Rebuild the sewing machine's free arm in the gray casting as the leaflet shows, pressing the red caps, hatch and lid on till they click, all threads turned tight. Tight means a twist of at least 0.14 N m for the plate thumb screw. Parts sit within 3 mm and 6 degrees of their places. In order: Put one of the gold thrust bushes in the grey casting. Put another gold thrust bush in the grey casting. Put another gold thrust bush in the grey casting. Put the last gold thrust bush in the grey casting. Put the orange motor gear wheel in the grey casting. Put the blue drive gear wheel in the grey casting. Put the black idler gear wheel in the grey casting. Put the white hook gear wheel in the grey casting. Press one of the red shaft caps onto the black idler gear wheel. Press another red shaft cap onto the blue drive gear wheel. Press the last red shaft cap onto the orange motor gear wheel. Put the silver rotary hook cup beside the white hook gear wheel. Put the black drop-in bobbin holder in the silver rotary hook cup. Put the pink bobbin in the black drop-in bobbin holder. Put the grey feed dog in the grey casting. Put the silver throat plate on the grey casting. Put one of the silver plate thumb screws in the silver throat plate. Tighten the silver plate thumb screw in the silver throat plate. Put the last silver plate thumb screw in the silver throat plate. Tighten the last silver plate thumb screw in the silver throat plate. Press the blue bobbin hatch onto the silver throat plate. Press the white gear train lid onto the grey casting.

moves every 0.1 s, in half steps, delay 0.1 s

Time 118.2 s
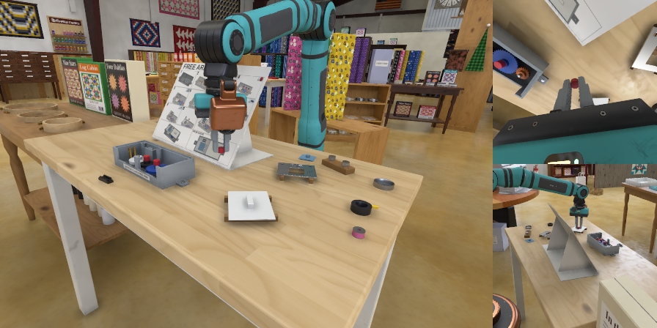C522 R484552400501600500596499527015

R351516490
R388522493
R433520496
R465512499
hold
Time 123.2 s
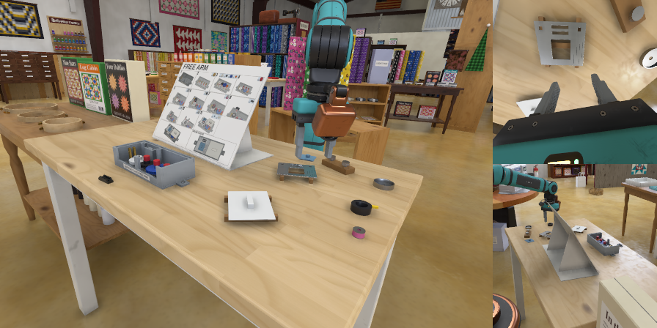C522 R549553397500600500600500509061

R682500502500510498500
R676512502498510498500
R662526503498508498500
R624544503
R580552502500504498500
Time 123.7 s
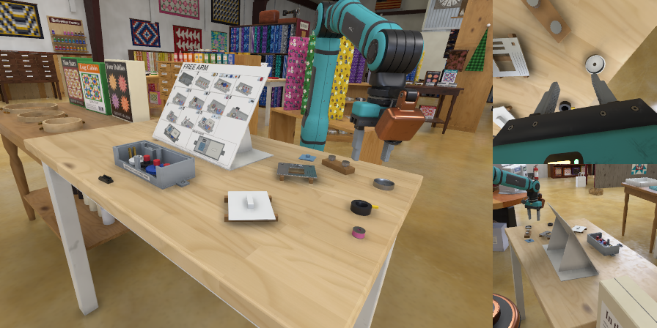C522 R578554397499600500600501503061

R540544501
hold
R506510502
hold
hold
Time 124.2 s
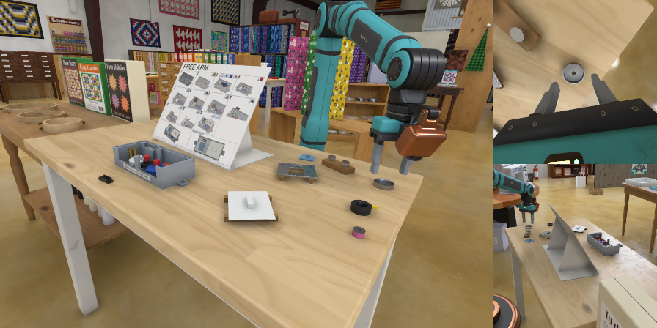C522 R589562397500600500600500501061

hold
R498510502
R496524504
R496536504
R498542504
R498536502
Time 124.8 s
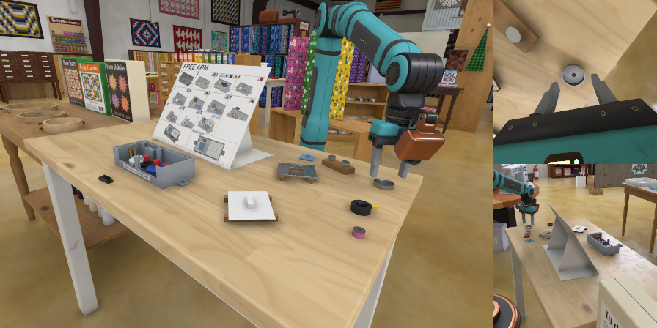C522 R588564397500600500600500501061

R500526502
R500514502
hold
hold
hold
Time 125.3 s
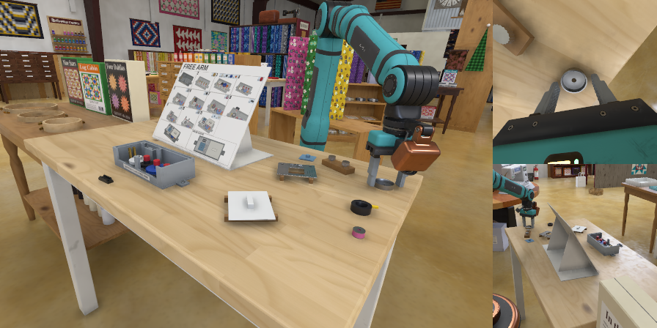C522 R588570397500600500600500501061

R500498502500500500460
R500498502500500500460
R500498502500500500460
R500498502500500500460
R498498502500500500490
R498498502500500500490
R498498502500500500490
hold
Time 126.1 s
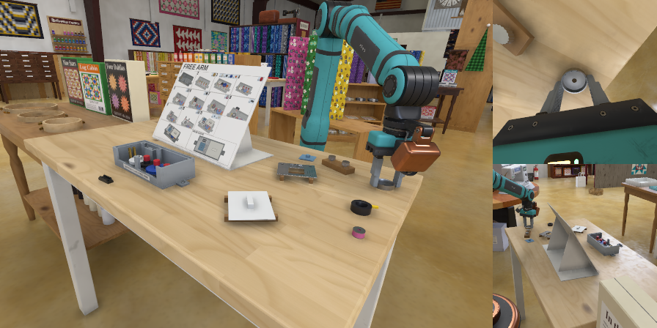C522 R588570397500600500600500501046

R500498504
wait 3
R500498502
hold
hold
R500478502
R492458502
R458438503
R418430505
R376438506
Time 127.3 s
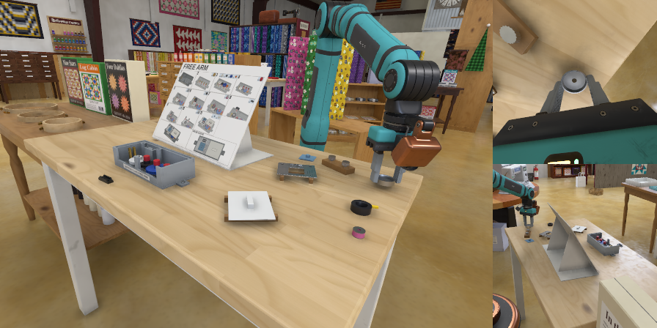C522 R587566397500600500600500501045

R348452508
R332466510
R326474510
R324480512
R322482512
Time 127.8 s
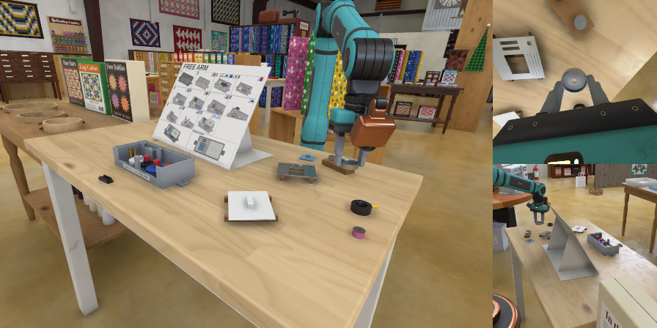C522 R561557398501600500600499501045

R322484512
R320484514
R322486516
R322486518
R322488520
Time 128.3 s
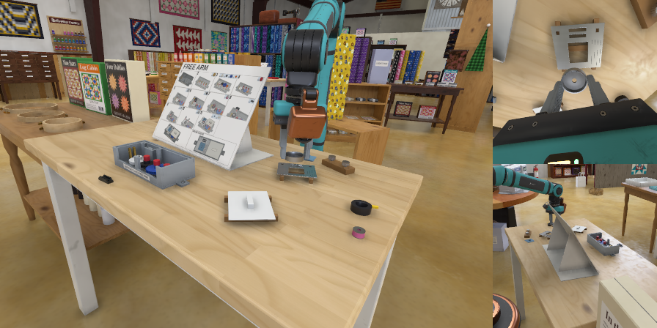C522 R528555400501600500600499501045

R322488522
R322490524
R324490526
R324494530
R324496532500500502500
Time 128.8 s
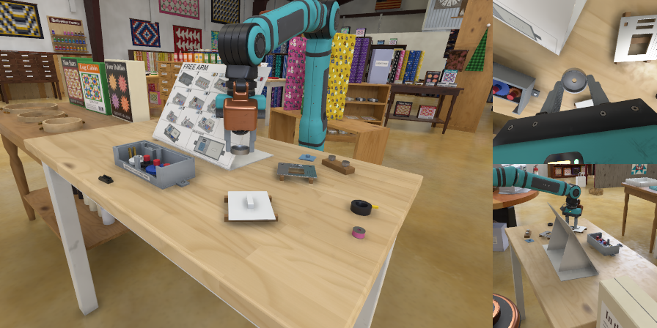C522 R492552404501600500600499501045

R324498534
R326502536
R326506538
R328510538
R330514538
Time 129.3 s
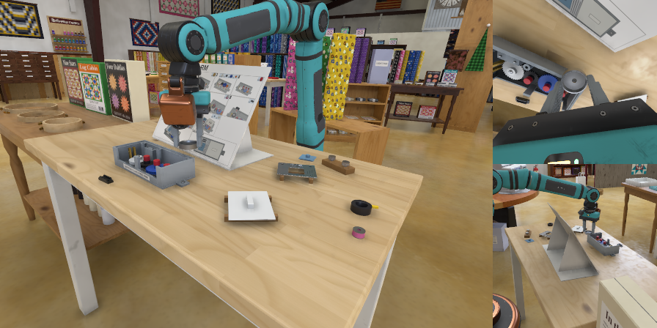C522 R460553410501600500600499501045

R340516538
R364514532
R396510527
R436504517
hold
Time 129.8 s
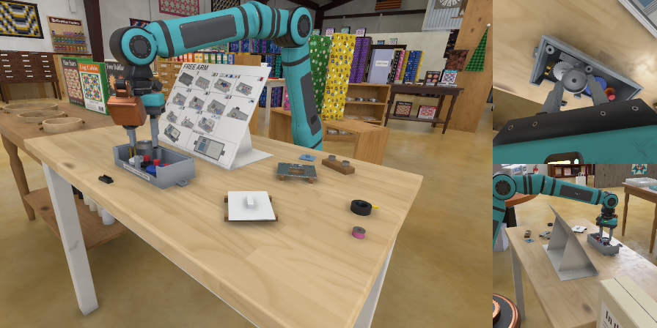C522 R434556416501600500600499501045

R488498504
hold
hold
hold
hold
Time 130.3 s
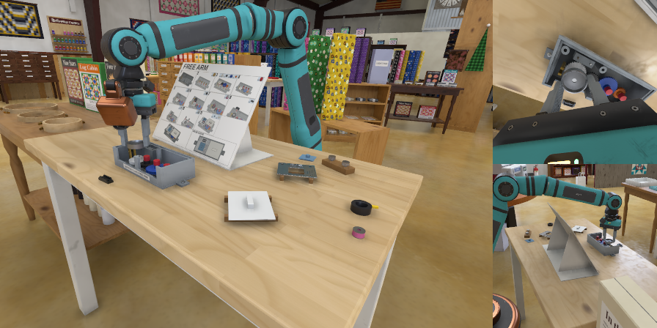C522 R430556417500600500600500501046

hold
R504496500
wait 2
R506504498
R506514498
R506522498
R504526500
R502528500
R502530500
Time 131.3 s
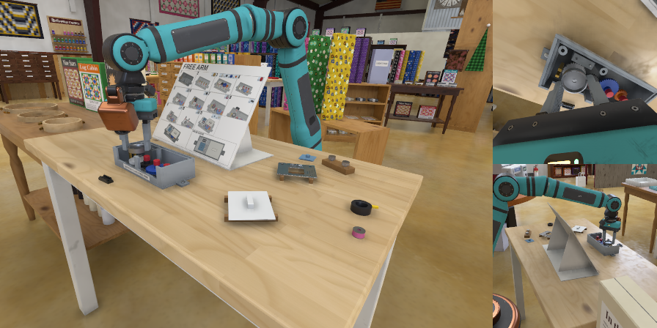C522 R431559417500600500600500501045

R502522500
hold
hold
hold
R504500500500500500510
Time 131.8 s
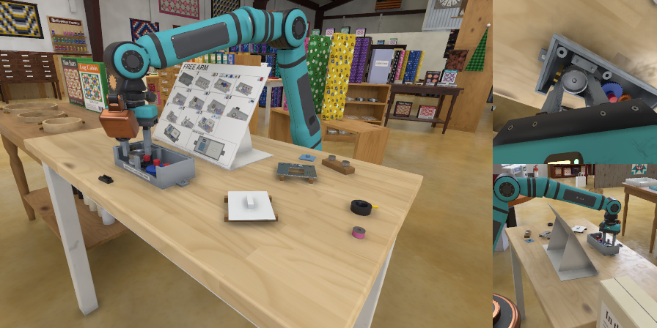C522 R430563417500600500600500501045

R502500500500500500508
hold
hold
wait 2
R504474502
R510452498500502500500
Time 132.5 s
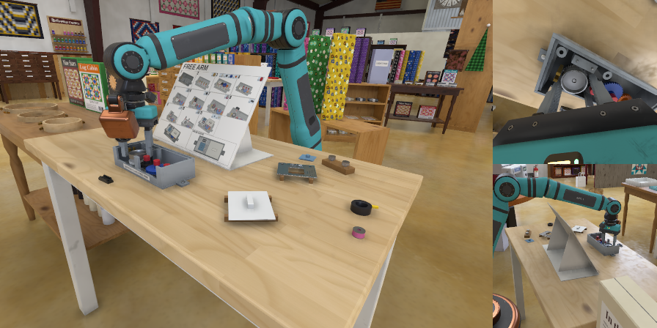C522 R430563416500600500600500501053

R544436485500510500500
R586434469500518500500
R630452452500528500500
R659470442500534500500
R673486438500540500500
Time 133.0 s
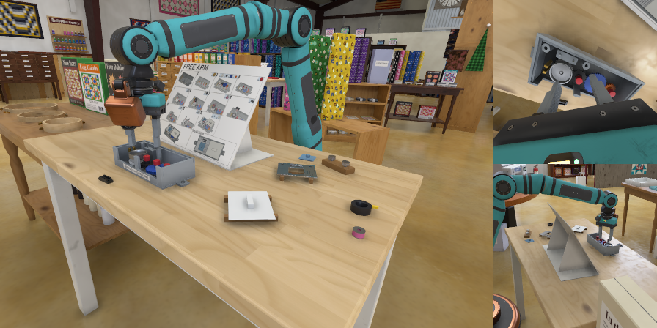C522 R442554412500600500600500492053

R678494435500546500500
R680496435500548500500
R680496434500552498500
R681496435498554499500
R681496435497554499500
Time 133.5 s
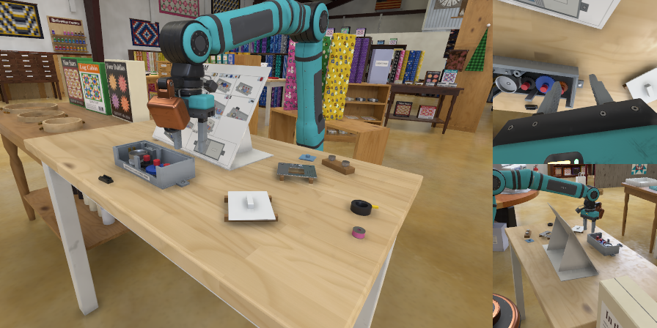C522 R472553401500600501594500466053

R681496435499556498500
R681496436499556498500
R681498434499556498500
R680498435499556498500
R681498435499554498500
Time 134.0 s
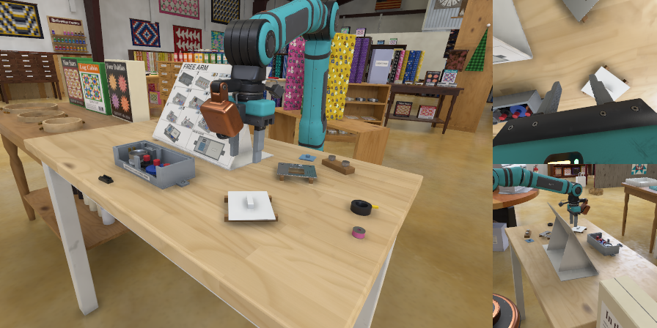C522 R505553388500600500576500435053

R680498435499552499500
R680498435500550500500
R678498435501548498500
R675508436499544497500
R664520440499538497500
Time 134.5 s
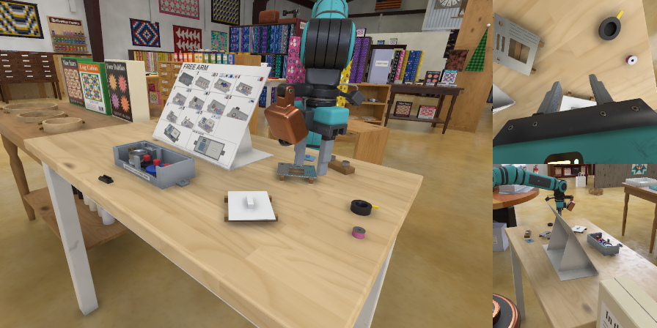C522 R539553376499600500550500414053

R626538454499530497500
R584550469499522497500
R543542485
hold
hold
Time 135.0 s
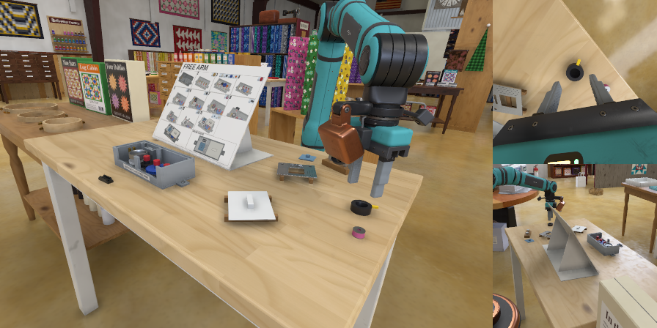C522 R561559367500600500532500405053

R504502501500502500500
R501500503
hold
hold
R496508505500496500500
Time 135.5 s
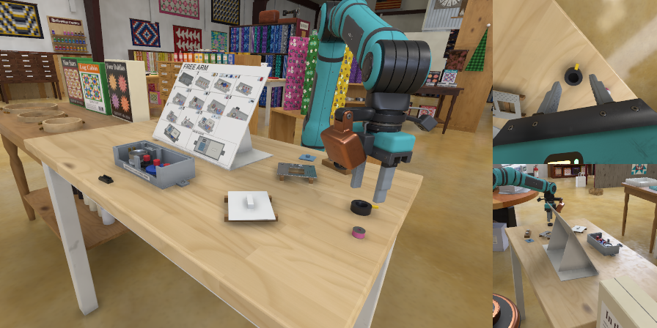C522 R562561367500600500531500405053

R494520506500492500500
R494532506
R496538505
R499532504
R501524504
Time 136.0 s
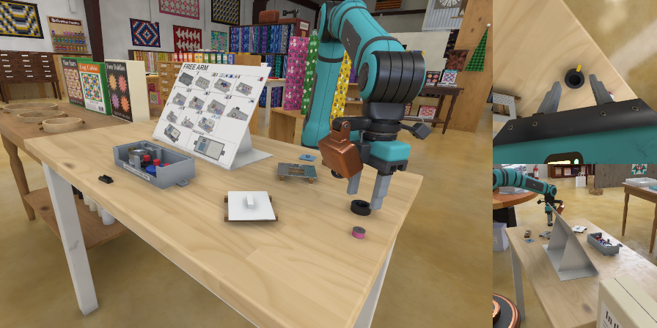C522 R561566368500600500534500406053

hold
hold
R499500502
hold
R499498502500500500460
R499496502500500500460
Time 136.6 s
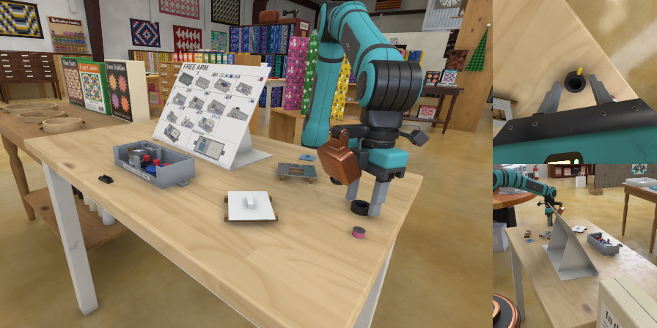C522 R562568368500600500534500406053

R499496502500500500460
R499496502498500499490
R499498502498500499490
R499498504500500500490
R499496502500500500500
